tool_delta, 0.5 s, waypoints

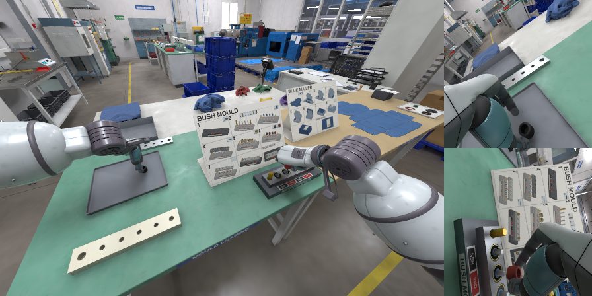R 270 426 423, 33 79 52, -84 -1 55, 10, tips 22 37 153, 23 80 155, 9 55 81. L -365 472 468, 0 100 0, 41 0 -91, 30, tips 21 -24 153, 22 -93 155, 9 -55 93. Base. Head 5 39. Camera 1375, 0 63 77, 100 0 0

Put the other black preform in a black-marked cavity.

R518499519504501507490t500505499i500495499m500500500 L500500500500500500501t500500500i500500500m500501500 B500500500
